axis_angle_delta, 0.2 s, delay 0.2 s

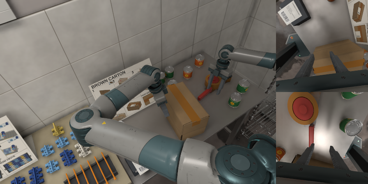R 652 -156 109, -14 18 -97, -93 -35 7, 60. L 532 223 247, -9 -21 -97, 100 -6 -8, 60. Base. Camera -10 443 1077, 64 -12 -76, -29 -95 -10

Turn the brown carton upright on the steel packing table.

right position: -0.8 10.7 5.9; rotation: -0.65 0.56 -0.51 20.5
left position: 7.4 -0.9 -5.1; rotation: 0.56 0.80 0.24 18.0
base: 0.0 0.0 0.0
